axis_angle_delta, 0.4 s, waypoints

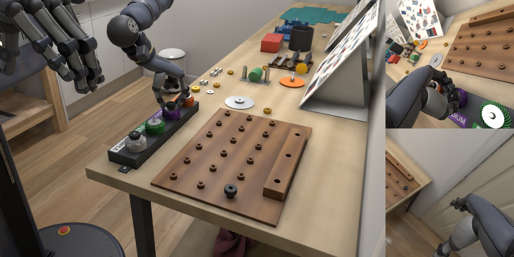R 440 -278 331, 0 0 -100, 100 0 0, 96, tips 15 -12 123, 21 106 124, 4 106 125, -13 107 122, -28 104 102. L 427 165 77, 1 -1 -100, -79 -61 0, 27, tips 14 -26 124, 24 -68 125, 6 -68 125, -10 -40 66, -22 -39 60. Base. Camera 703 -587 472, -24 83 -51, 96 27 -1

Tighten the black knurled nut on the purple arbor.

right position: 0.0 0.0 0.0
left position: 0.0 0.0 0.0; rotation: 0.03 0.03 1.00 22.1; thumb: 0.0 0.0 0.0; index: 0.0 0.0 0.0; middle: 0.1 0.0 0.0; ring: 0.0 0.0 0.0; little: 0.0 0.0 -0.1
base: 0.0 0.0 0.0
